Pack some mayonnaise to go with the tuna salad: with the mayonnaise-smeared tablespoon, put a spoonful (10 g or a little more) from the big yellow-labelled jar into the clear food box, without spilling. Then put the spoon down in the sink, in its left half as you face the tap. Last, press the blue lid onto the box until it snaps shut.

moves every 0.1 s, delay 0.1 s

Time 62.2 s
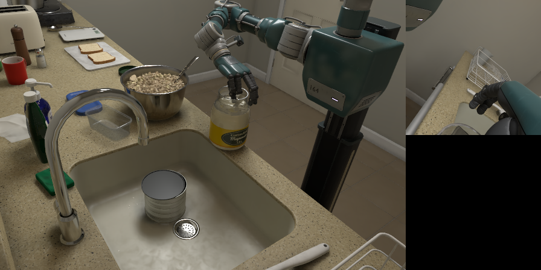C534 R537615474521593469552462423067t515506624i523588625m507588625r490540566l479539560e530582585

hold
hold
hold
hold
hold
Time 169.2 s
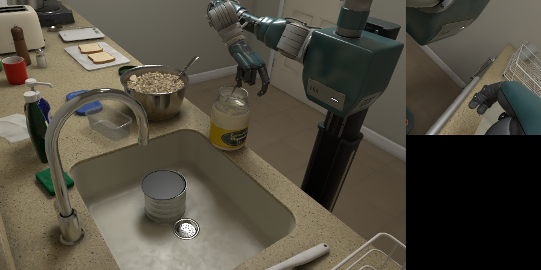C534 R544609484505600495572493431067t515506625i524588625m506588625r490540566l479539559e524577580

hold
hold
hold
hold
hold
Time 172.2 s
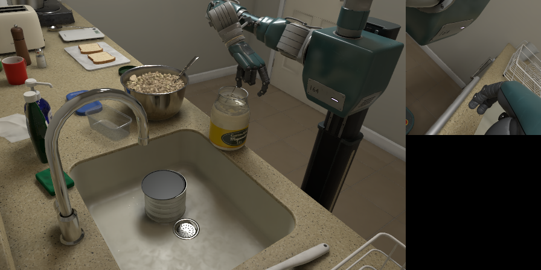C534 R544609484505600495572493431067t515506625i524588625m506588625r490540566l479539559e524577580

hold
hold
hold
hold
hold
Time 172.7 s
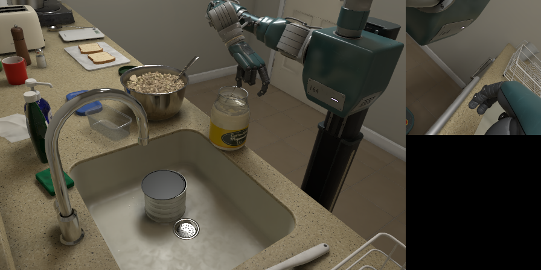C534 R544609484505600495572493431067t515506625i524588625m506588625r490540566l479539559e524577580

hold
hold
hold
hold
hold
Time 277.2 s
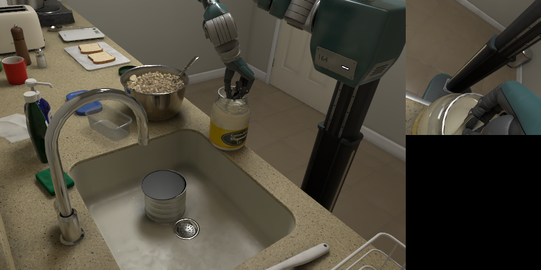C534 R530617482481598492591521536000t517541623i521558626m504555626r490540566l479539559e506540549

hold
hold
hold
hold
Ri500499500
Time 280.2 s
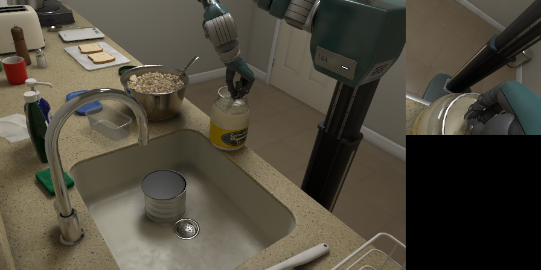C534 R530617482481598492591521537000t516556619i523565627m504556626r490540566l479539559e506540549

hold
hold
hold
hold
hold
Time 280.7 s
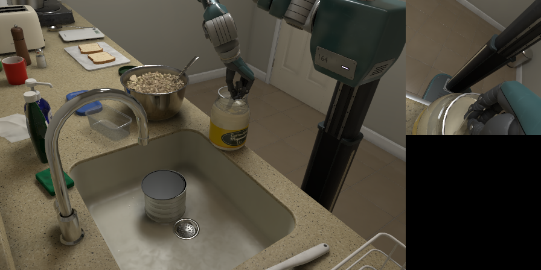C534 R530617482481598492591521537000t516556619i523565627m504556626r490540566l479539559e506540549

hold
hold
hold
hold
hold
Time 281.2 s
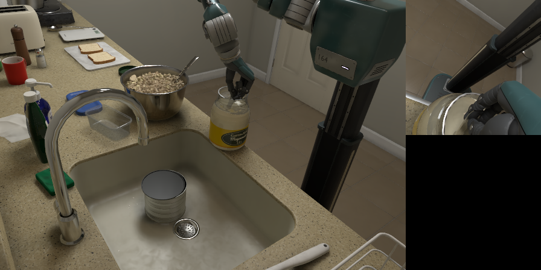C534 R530617482481598492591521537000t516556619i523565627m504556626r490540566l479539559e506540549

hold
hold
hold
hold
hold
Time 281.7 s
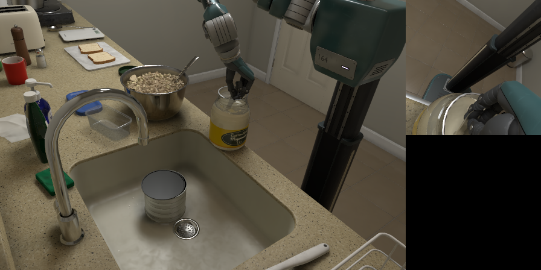C534 R530617482481598492591521537000t516556619i523565627m504556626r490540566l479539559e506540549

hold
hold
hold
hold
hold
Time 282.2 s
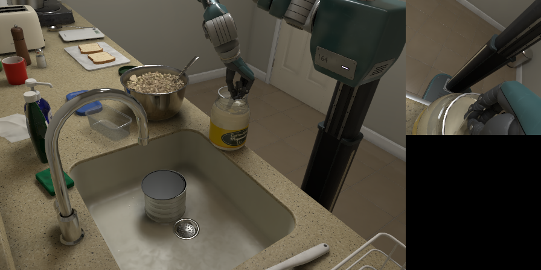C534 R530617482481598492591521537000t516556619i523565627m504556626r490540566l479539559e506540549

hold
hold
hold
hold
hold
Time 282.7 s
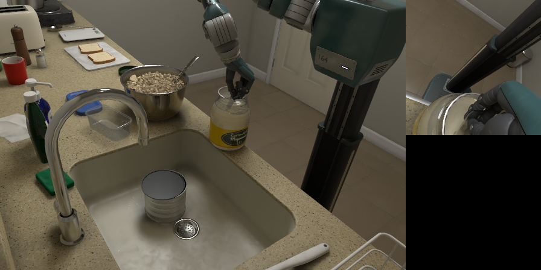C534 R530617482481598492591521537000t516556619i523565627m504556626r490540566l479539559e506540549

hold
hold
hold
hold
hold
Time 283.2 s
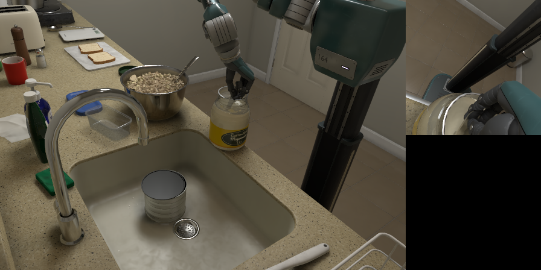C534 R530617482481598492591521537000t516556619i523565627m504556626r490540566l479539559e506540549

hold
hold
hold
hold
hold
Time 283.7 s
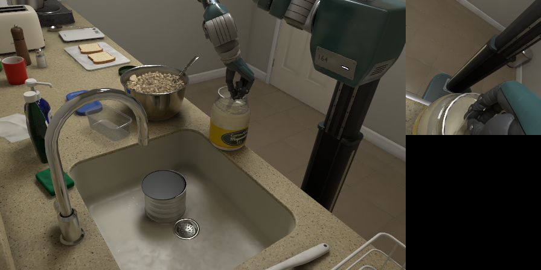C534 R530617482481598492591521537000t516556619i523565627m504556626r490540566l479539559e506540549

hold
hold
hold
hold
hold
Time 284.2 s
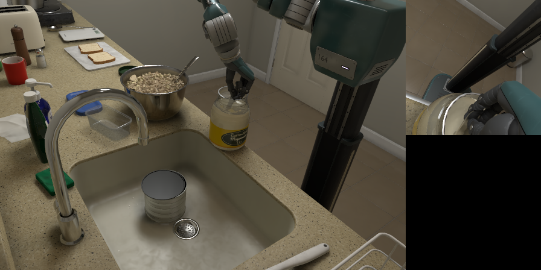C534 R530617482481598492591521537000t516556619i523565627m504556626r490540566l479539559e506540549

hold
hold
hold
hold
hold
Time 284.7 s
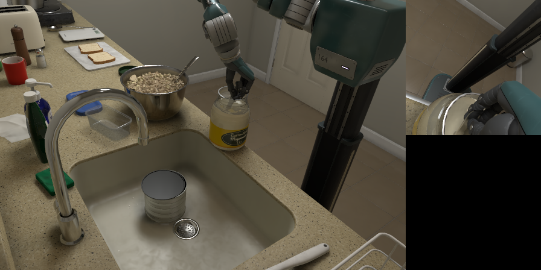C534 R530617482481598492591521537000t516556619i523565627m504556626r490540566l479539559e506540549

hold
hold
hold
hold
hold
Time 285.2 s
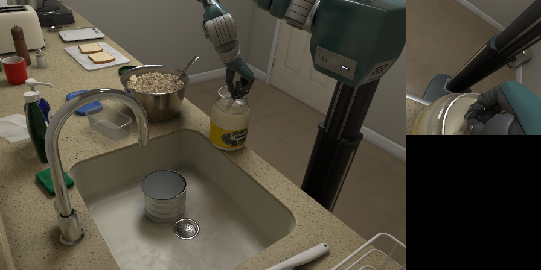C534 R530617482481598492591521537000t516556619i523565627m504556626r490540566l479539559e506540549

hold
hold
hold
hold
hold
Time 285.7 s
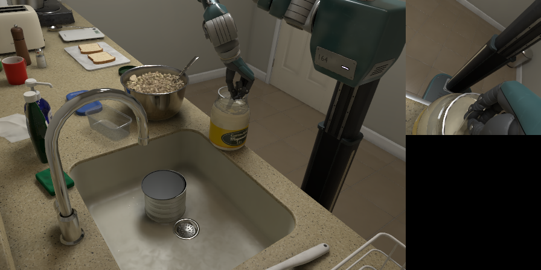C534 R530617482481598492591521537000t516556619i523565627m504556626r490540566l479539559e506540549

hold
R502498500
R502497500
R502496500501500499500
R502495500
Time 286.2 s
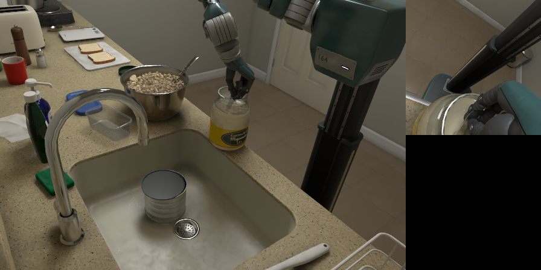C534 R530616483482598493591520537000t516556619i523565627m504556626r490540566l479539559e506539549

R502496499
R502496499500501499500
R503496500
R503496500
R503496500500500499500
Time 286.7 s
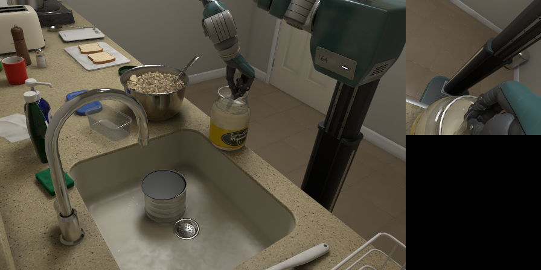C534 R530614483483598493592518536000t516556619i523565627m504556626r490540566l479539559e506539549

R502496500
R502496500501500499500
R502496500
R502496500501501499500
R502497500
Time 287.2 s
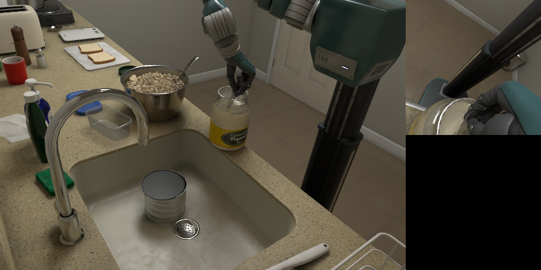C534 R531612483485599494592516536000t516556619i523565627m504556626r490540566l479539559e506539550

R502498500
hold
hold
hold
hold
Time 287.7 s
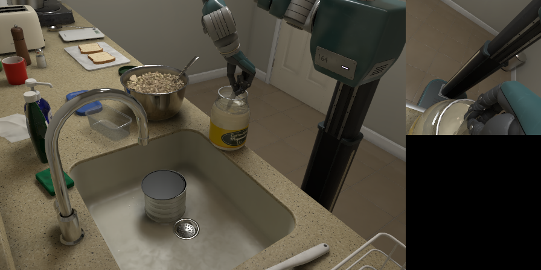C534 R531612483486599495592515535000t516556619i523565627m504556626r490540566l479539559e506539550

hold
hold
hold
hold
hold
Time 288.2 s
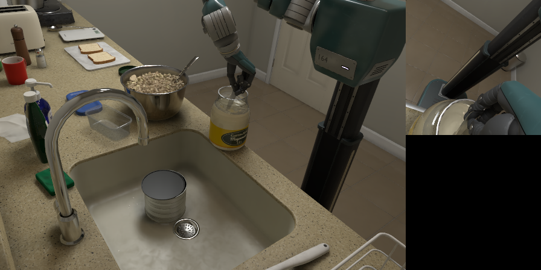C534 R531612483486599495592515535000t516556619i523565627m504556626r490540566l479539559e506539550

hold
hold
hold
hold
hold
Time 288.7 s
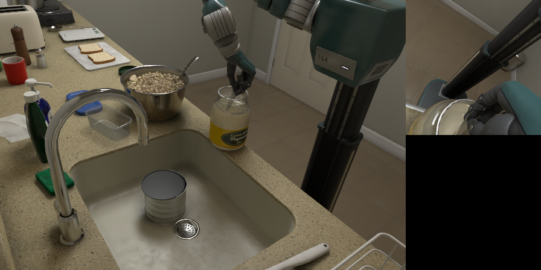C534 R531612483486599495592515535000t516556619i523565627m504556626r490540566l479539559e506539550

hold
hold
hold
hold
hold
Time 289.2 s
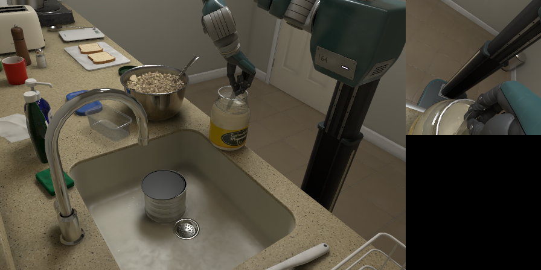C534 R531612483486599495592515535000t516556619i523565627m504556626r490540566l479539559e506539550

hold
hold
hold
hold
hold
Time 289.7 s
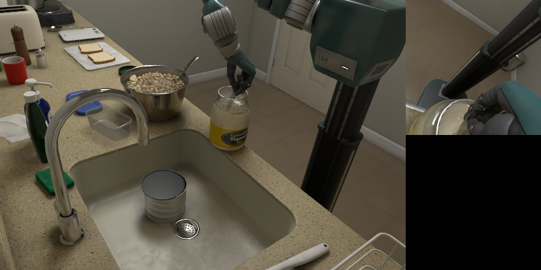C534 R531612483486599495592515535000t516556619i523565627m504556626r490540566l479539559e506539550

hold
hold
hold
hold
hold
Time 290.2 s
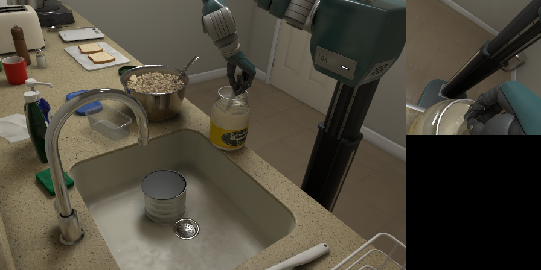C534 R531612483486599495592515535000t516556619i523565627m504556626r490540566l479539559e506539550

hold
hold
hold
R502499499
Re502500502
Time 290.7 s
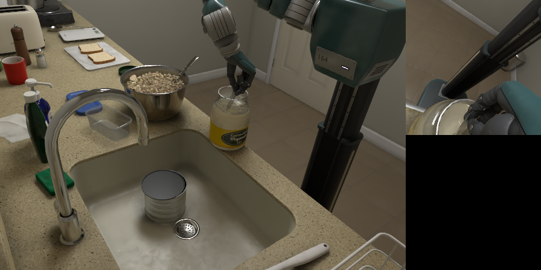C534 R531612483486599495592515535000t516556619i523565627m504556626r490540566l479539559e506539550

R502498500
R502498500e503507505
Re503511505
Re504513505
Re504513505
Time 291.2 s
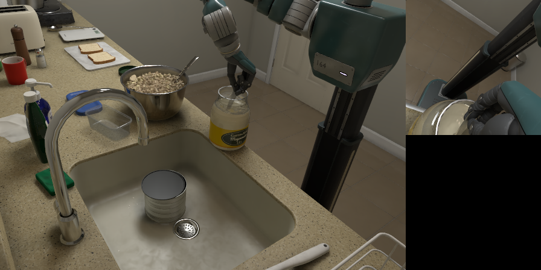C534 R531612483486599494592515535000t516556619i523565627m504556626r490540566l479539559e508542551

Re504514505
Re504514505
Re504515504
Re504515504
R501500500e503514503
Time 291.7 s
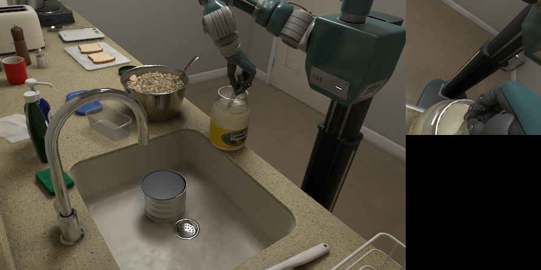C534 R531612483486599494592515535000t516556619i523565627m504556626r490540566l479539559e510549552

Re503512503
Re503510502
R502500499e502509502
Re501507502
hold
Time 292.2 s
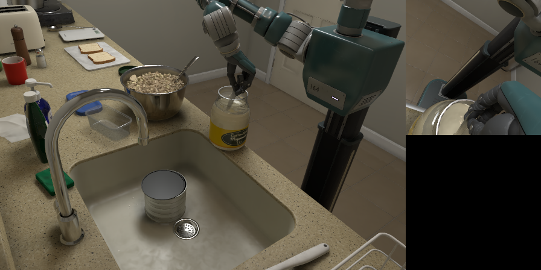C534 R531612483486599494592515535000t516556619i523565627m504556626r490540566l479539559e511554553

R501500500
hold
hold
hold
hold
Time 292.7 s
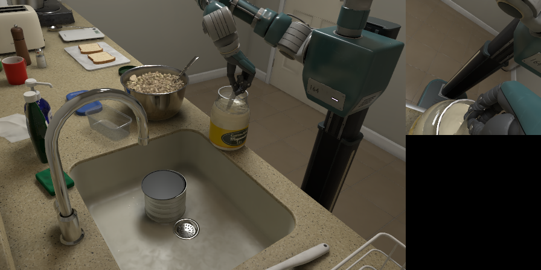C534 R531612483486599494592515535000t516556619i523565627m504556626r490540566l479539559e511554553

hold
hold
hold
hold
hold
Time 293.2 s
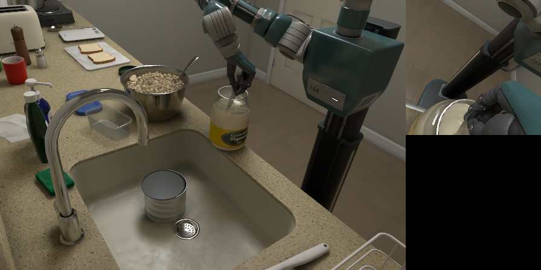C534 R531612483486599494592515535000t516556619i523565627m504556626r490540566l479539559e511554553

hold
hold
R502499499500502500500
R502498499500504500500
R502497499501507500500
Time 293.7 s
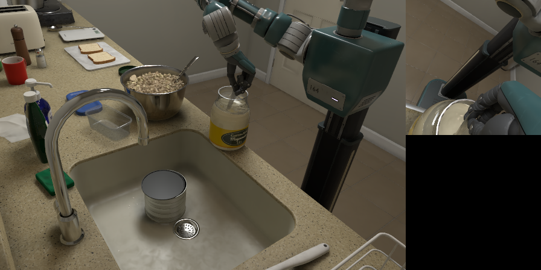C534 R531612483486599495593515533000t516556619i523565627m504556626r490540566l479539559e511554553

R502496499501509500500
R502496499502510499500
R502496499502511499500
R503496499501511499500
R503496499501511499500
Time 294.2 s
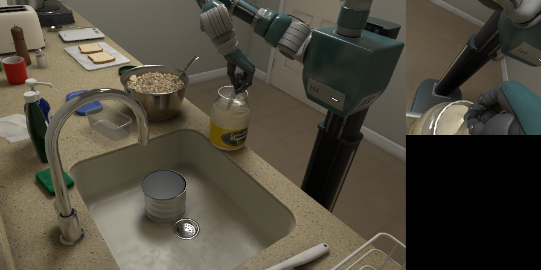C534 R531610483487599500598513515000t516556619i523565627m504556626r490540566l479539559e512555555

R503496499501511499500
R502496499502511500500e504498505
R502495499502511500500
R502495498501511499500
R502496498501511499500
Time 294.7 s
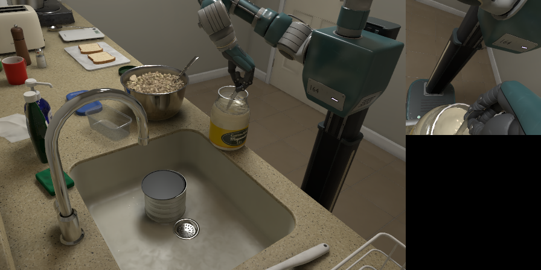C534 R532608482489599505599511495000t516556619i523565627m504556626r490540566l479539559e513555557

R502496499502511499500
R501497498502511500500
R501497497502511500500
R501497497503511499500
R501497497503512499500e503498503
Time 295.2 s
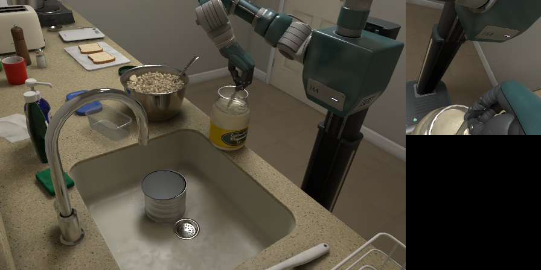C534 R532606482492599511596510476000t516556619i523565627m504556626r490540566l479539559e514555559

R500497496502512500500
R501497496502511500500
R501498497503511499500
R500498497503511499500
R500497497503511500500
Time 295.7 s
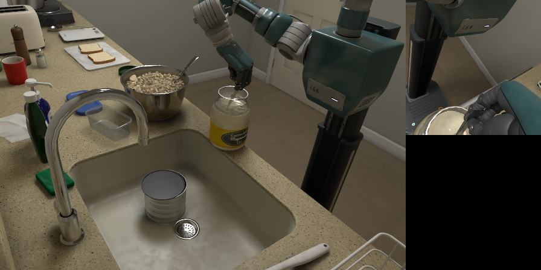C534 R531605480497598517589511456000t516557619i523565627m504556626r490540566l479539559e515554560

R501497497503511500500
R501497497502512500500e501505504
R500497497502512500500
R500498497502511499500
R500498497503510499500
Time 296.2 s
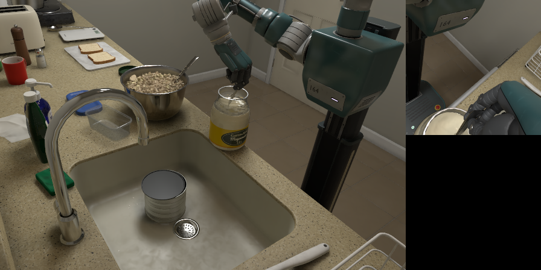C534 R531604479502598521578512439000t516557619i523565627m504556626r490540566l479539559e515555561

R501498497502508500500
R501498498501506500500
hold
hold
R502499499
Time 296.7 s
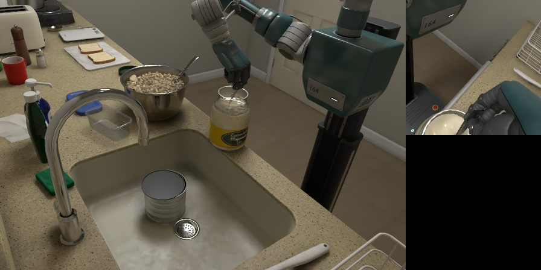C534 R530603479504597523573513433000t516557619i523565627m504556626r490540566l479539559e515555562

hold
hold
hold
hold
hold
